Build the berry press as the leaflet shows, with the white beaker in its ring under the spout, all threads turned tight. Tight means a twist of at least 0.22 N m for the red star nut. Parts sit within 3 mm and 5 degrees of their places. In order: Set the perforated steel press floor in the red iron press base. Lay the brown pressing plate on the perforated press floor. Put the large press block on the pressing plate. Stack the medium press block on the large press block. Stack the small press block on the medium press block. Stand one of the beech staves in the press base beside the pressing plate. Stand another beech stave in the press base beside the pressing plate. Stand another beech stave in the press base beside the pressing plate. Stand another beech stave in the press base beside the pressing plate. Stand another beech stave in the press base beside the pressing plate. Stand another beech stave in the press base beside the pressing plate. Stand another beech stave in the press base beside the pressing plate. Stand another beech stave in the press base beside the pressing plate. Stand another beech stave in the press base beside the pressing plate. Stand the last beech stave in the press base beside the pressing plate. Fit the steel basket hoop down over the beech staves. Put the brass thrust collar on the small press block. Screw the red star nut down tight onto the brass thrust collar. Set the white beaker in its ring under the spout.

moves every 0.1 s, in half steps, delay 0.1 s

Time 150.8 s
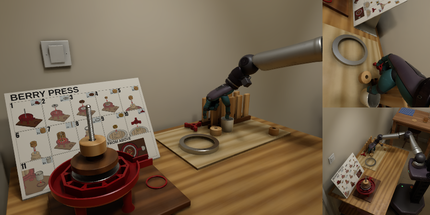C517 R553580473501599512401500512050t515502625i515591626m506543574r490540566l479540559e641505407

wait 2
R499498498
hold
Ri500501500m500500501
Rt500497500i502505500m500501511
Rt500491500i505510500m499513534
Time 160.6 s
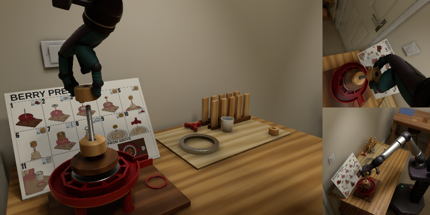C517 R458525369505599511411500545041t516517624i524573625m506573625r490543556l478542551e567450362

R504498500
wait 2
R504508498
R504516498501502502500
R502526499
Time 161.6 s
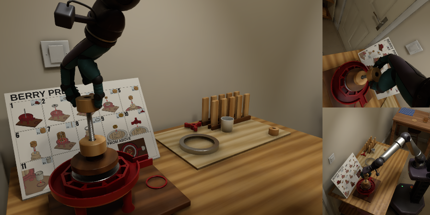C517 R458535368505599512411499546041t515517624i524573625m506574625r490543556l478542551e565452362

R504572500
R503566503
R503552501
R504536500
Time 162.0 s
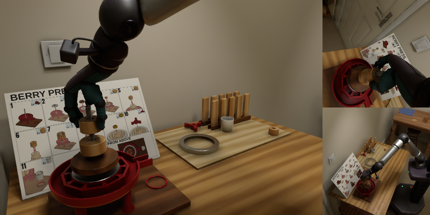C517 R458545368505599512411499546041t515517624i524573625m506574625r490543556l478542551e561455363

R504526500
R504514500
hold
hold
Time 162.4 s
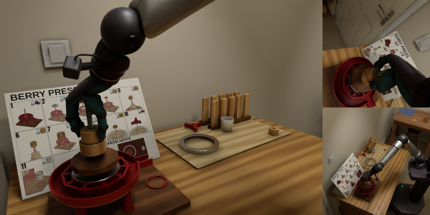C517 R458549368505599512411499546042t515517624i524573625m506574625r490543556l478542551e560456363

hold
R503500501t500506499i499497499m500497499
Rt500499500i500499500m500499500
R503486501t500498500i500502500m500502500
R505468502t500496500i500504500m500504500
R517448508t500491500i500511500m500511500r500499502l500499501
R533440518t500492500r500498504l501498505
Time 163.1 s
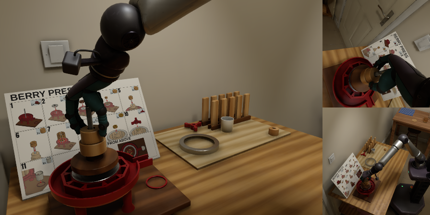C517 R459543369505599512411499546055t515511624i524581625m506581625r490542557l478541552e562454362

R561446536498504501500t500496500i500506500m500506500r500499503l500499503
R584458554498508501500r500499506l501499506e577458509
R603474567498510501500t500501500l500499504
R611488570496510502500r500499505
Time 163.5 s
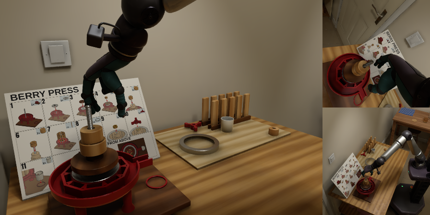C517 R474537379504599511413498550061t515509624i524584625m506585625r490541563l478540558e574447363

R615500573496510502500r500500502l500500502
R615506573496510500500r500500502l501500501
R616512575497508499500e574476494
R615516573498508501500e570480494
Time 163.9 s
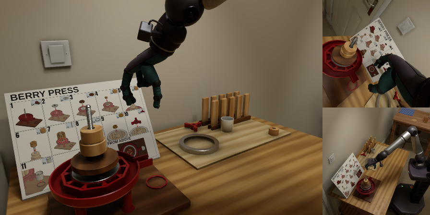C517 R494538392504600508416499554061t515509624i524584625m506585625r490541566l479539559e589441361

R615518573498508501500
R615520573498510501500
R612522572498510501500
R612526572498508501500
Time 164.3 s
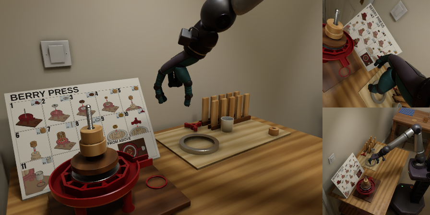C517 R513542404504600507419499559061t515509624i524584625m506585625r490541566l479539559e600438360

R612528572498508501500
R614528571498508501500
R614530571498508501500e564512525
R614530571498510501500e570518534
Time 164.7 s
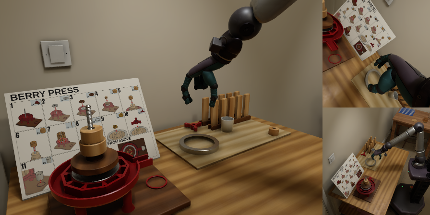C517 R531547416503600506422499562061t515509624i524584625m506585625r490541566l479539559e610438362

R611532570498510501500e575524538
R611532570498508501500e577528537
R611534570498508501500
R611534570498508501500
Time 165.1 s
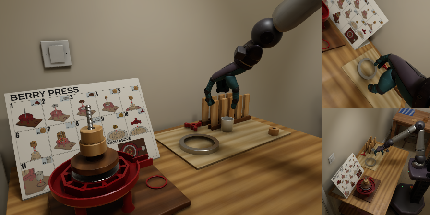C517 R550553428503600504425500566061t515509624i524584625m506585625r490541566l479539559e623443368

R610536571498508501500
R609538569499508503500
R609540569499510503500
R609540569498510501500
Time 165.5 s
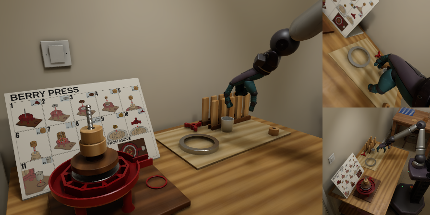C517 R570560441502600503429499570061t515509624i524584625m506585625r490541566l479539559e640452375

R608540567498508501500
R608542567498508501500e594580518
R608544567499508503500e591586516
R605546566499510503500e580586512
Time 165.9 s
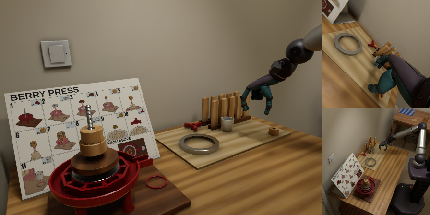C517 R589567453501600501432500574061t515509624i524584625m506585625r490541566l479539559e656466378

R604550564498510501500e569586510
R598550561498510501500
R583548552500508500500
R568544542500506500500
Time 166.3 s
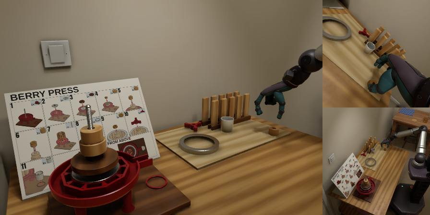C517 R608577465500600500437500578061t515509624i524584625m506585625r490541566l479539559e667481380

R543538526500504500500
R527530516
hold
R504506500
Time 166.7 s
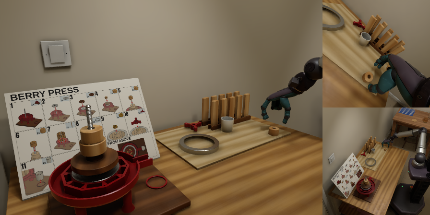C517 R612582468500600500438500578061t515509624i524584625m506585625r490541566l479539559e670488381

hold
hold
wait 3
R497498497
R495498498
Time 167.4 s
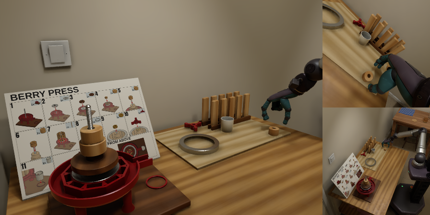C517 R612582468500600500438500579061t515509624i524584625m506585625r490541566l479539559e670487381

hold
hold
hold
R498510496t500503500i499499500m500499500
R498524496t501507500i499497500m500497500r500500499l500500499
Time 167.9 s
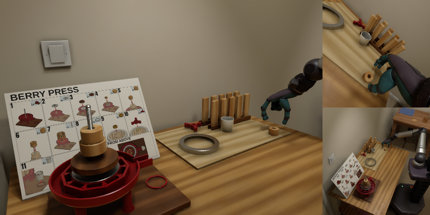C517 R612582468500600500438500579061t515509624i524584625m506585625r490541566l479539559e669487382

R498540496t500503500i500499500m500499500r500499500l500499500
R501550497t500507500i500496500m500496500r500500499l500500499
R501546497t500502500i500499500m500498500r500500501l500500501
R501536497t500499500i500499500
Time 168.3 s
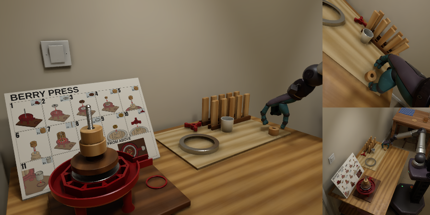C517 R612590468500600500438500578052t515515624i524581625m506582625r490540565l479539559e669491384

R498520496
hold
hold
hold
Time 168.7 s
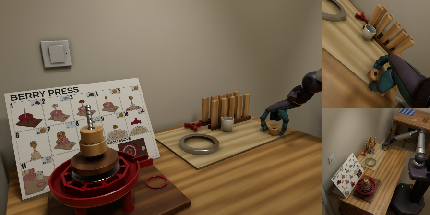C517 R612593468500600500438500579053t515513624i524581625m506581625r490540566l479539560e669493385

hold
Rt500505500i500495500m500495500
hold
Ri500495500m500495500
Rt500504500i500495500m500495500
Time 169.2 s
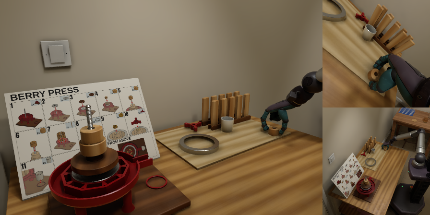C517 R612593468500600500438500579044t515517624i524576625m506576625r490540566l479539560e669492385

Rt500503500i500495500m500495500
Rt500503500i500495500m500495500
Rt500503500i500495500m500495500
Rt500504500i500495500m500495500
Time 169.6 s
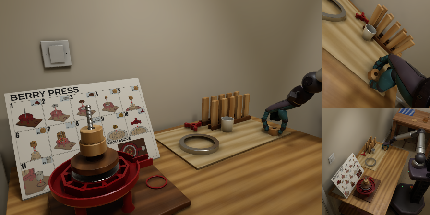C517 R612593468500600500438500579034t515520624i524570625m506570626r490540566l479539560e669492385

Ri500495500m500495500
Rt500501500i500499500m500499500
Rt500505499i500498499m500498499r500500499l500500499
Rt501510498i499496499m500496498r500500497l500500497
Rt501512498i499495499m500495498l501500497
Ri499495499r500500497
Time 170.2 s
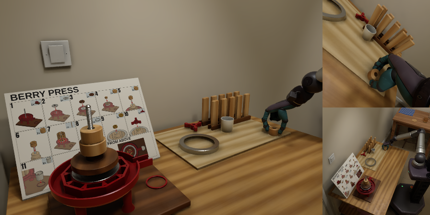C517 R612593468500600500438500579032t515522624i524568625m506568625r490540564l479539557e669492385

R499492498t500512498i499494499m500493498r500500497l501501498
R499478498l501500498
R490460493r500500497l500500498
R474444481m500494498r500500497l500500498e493458485
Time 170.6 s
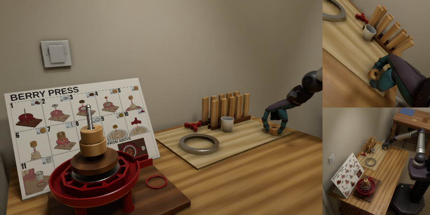C517 R612591468500600500438500579031t515522624i523568626m506568625r490540561l479540555e669490384

R451434465e476434487
R427430452t501512498r500501497l500501498
R412430442
R402432435
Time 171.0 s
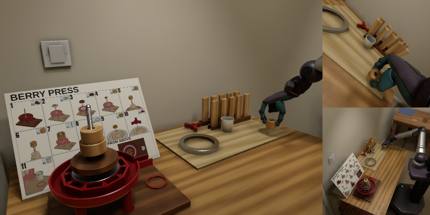C517 R602580462500600500438500579031t515522624i523568626m506568625r491541558l479540553e661476382

R398436432r499501499l500501499
R398440430
R395442429
R395444429r500501499l500501499
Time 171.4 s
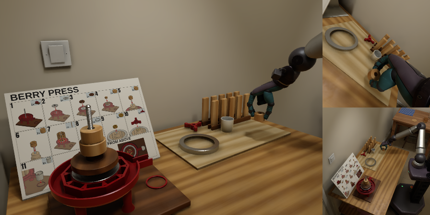C517 R584569450500600500438500579031t515522624i523568626m506568625r490542557l478541552e644457379

R395446429
R395448429
R395448429
R394448428
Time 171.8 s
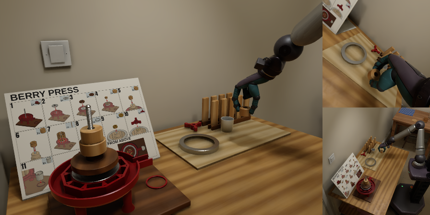C517 R563559437500600500438500579031t515522624i523568626m506568625r490542556l478542551e624444371

R394448428
R394450428e428468443
R395452429e438474447
R395454429e445480453
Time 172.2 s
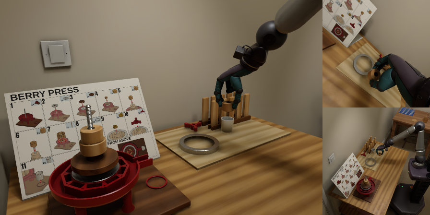C517 R546551426500600500438500579031t515522624i523568626m506568625r490542556l478542551e611438360

R393454430499500503500e451484456
R393454430e456490463
R394454428e461494472
R394456428500500500500e463498482
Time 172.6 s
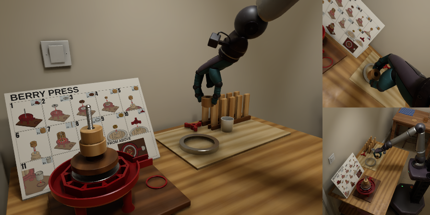C517 R527543414499600500438500579031t515522624i523568626m506568625r490542556l478542551e602436353

R394456428e463500491
R392456428e462504498
R392458428e458508504
R392460428e453512508
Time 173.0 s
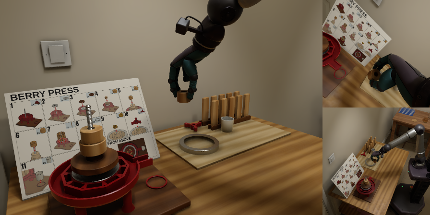C517 R505534399500600500438500579031t515522624i523568626m506568625r490542556l478542551e595436352

R394460428e448514511
R394460428e441518511
R394462428e435522512
R392466428e428526511
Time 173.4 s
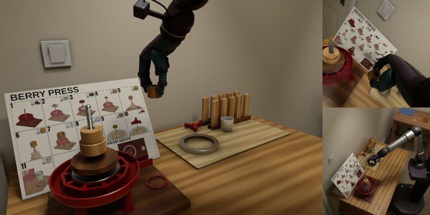C517 R488528388500600500438500579031t515522624i523568626m506568625r490542556l478542551e585439354

R392468428e423532509
R395472429e418536504
R404480434e420538499
R417488444501500502500e428536496
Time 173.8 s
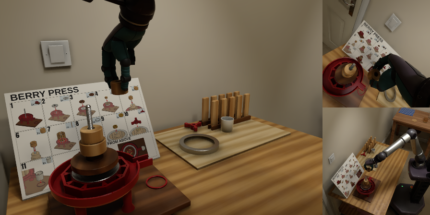C517 R469523376500600500438500579031t515522624i523568626m506568625r490542556l478542551e571445355

R440500460
R465512476
R486516489
hold
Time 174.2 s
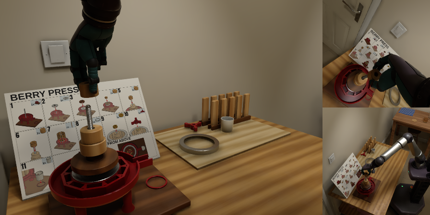C517 R458524369500600500438500579031t515522624i523568626m506568625r490542556l478542551e564449355

hold
hold
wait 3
R505498502
hold
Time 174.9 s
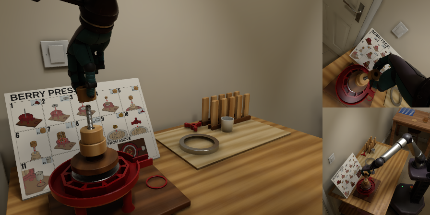C517 R458525369499600500438500579031t515522624i523568626m506568625r490542556l478542551e563449355

R505496502
hold
R504498500
hold
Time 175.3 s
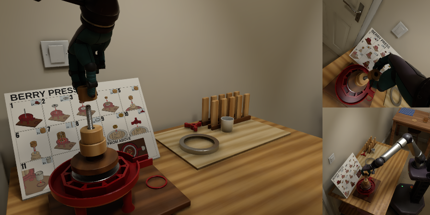C517 R458525369499600500438500579031t515522624i523568626m506568625r490542556l478542551e564449355

hold
R503506501498500501500
R502516499496500502500
R502524499495500503500
R502530499
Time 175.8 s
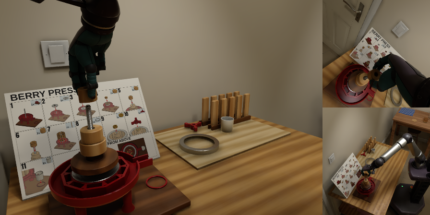C517 R458527369499600498438500579031t515522624i523568626m506568625r490542556l478542551e563450355

R503540501
R503550501
R503552501
R504548500
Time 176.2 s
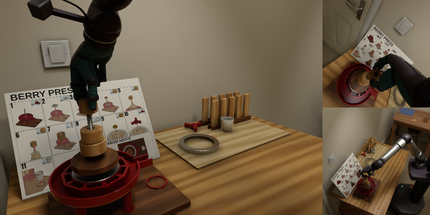C517 R458534369498600497438501579031t515522624i523568626m506568625r490542556l478542551e561451356

R504538500
R504528500
hold
hold
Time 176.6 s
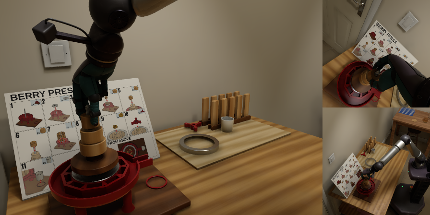C517 R458541369498600497438501579031t516522624i523568626m506568625r490542556l478542551e559453356

hold
R503502501t500509498i500495499m500496499
Rt500504500i500498500m500498500
R503488501t500499500i500501500m500501500
R505472502t500497500i499503500m500503500
R515458513t500495500i499505500m500505500e521486508
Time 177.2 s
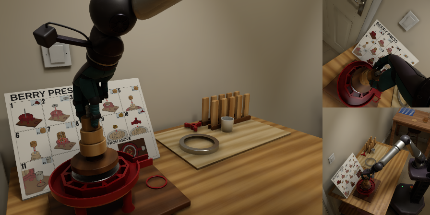C517 R458541369498600497438501579034t516520625i524569626m506569626r490542556l478542551e560452356

R529452531t500489499i500514499m500513499r500498503l500500502e534480511
R552460560502502499500t500493500i500511500m500510500r500498506l501498505e550476517
R568470581502504499500t500496500i501507500r500498506l501496505e559474519
R580484598r500500503l501498505
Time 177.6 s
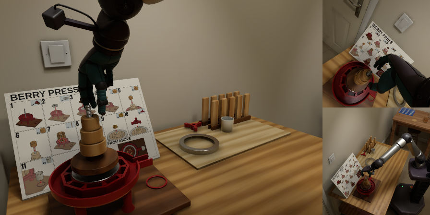C517 R463534375498600498439500579054t515512624i523581626m506580625r490540560l478541554e568448358

R585492604500504500500t500501500i500499500r500500502l500500503
R588498605500504500500r500500502l500500503
R588502605500504500500
R589506607500504500500r500500502
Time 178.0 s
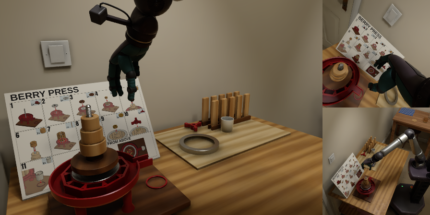C517 R480533396498600498441500581054t515512624i524581626m506581625r490540564l478539559e579444361

R589508607r500500502e552492527
R589510607502504499500r500500502e550496528
R588512605e546500529
R588516605502504499500e545504530
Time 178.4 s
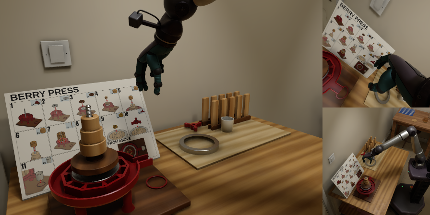C517 R493534413499600499443500582053t515512624i524581626m506581625r490540566l479539559e588443365

R588516605500504500500
R588518605500504500500
R588518605
R587520603502504499500
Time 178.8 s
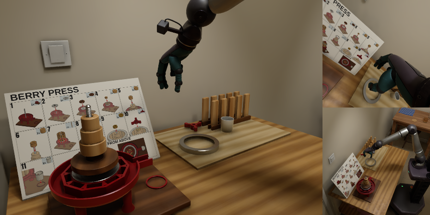C517 R510538434499600499444500583053t515512624i523581626m506581625r490540566l479539559e596445372

R587520603e544526548
R587522603502504499500e548530551
R587524603
R587526603500504500500
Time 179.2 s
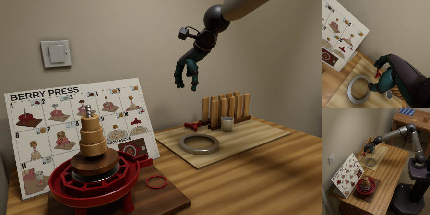C517 R524541450499600499446500584053t515512624i524581626m506581625r490540566l479539559e604450380

R584528602500504500500
R584530602502504499500
R586532601502504499500e547556555
R583534599502504499500e547560553
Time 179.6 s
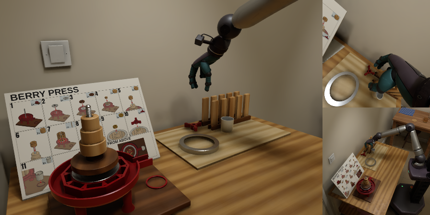C517 R540548471500600500448500585053t515512624i524581626m506581625r490540566l479539559e612458390

R580538593e543564551
R567538579503504501500e533560544
R553536564e523552536
R536532541
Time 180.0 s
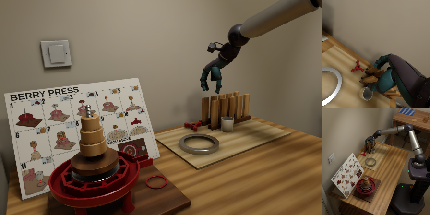C517 R552554485500600500450500586053t515512624i523581626m506581625r490540566l479539559e619469398

R522526523
R511516510
hold
R502500499
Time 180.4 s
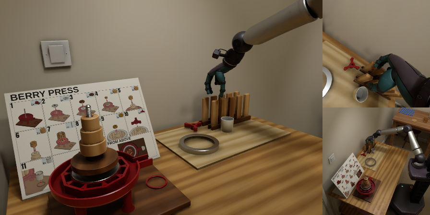C517 R556558489500600500450500587053t515512624i523581626m506581625r490540566l479539559e620472400

hold
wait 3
R497498495
hold
hold
